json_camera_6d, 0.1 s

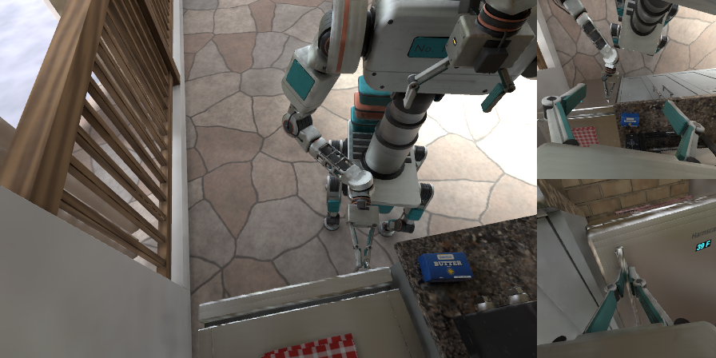R 297 261 877, -9 93 -36, -99 -6 12, 11. L 378 -155 599, 7 52 85, 99 9 -13, 144. Camera 1663, -7 -52 -85
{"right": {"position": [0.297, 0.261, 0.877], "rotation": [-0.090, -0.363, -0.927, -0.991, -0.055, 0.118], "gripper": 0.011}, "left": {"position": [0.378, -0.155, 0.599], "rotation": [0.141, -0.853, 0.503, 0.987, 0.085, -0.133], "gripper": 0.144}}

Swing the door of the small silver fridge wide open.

{"right": {"position": [0.297, 0.261, 0.877], "rotation": [-0.090, -0.363, -0.927, -0.992, -0.053, 0.117], "gripper": 0.000}, "left": {"position": [0.379, -0.155, 0.599], "rotation": [0.142, -0.853, 0.503, 0.987, 0.085, -0.133], "gripper": 0.144}}
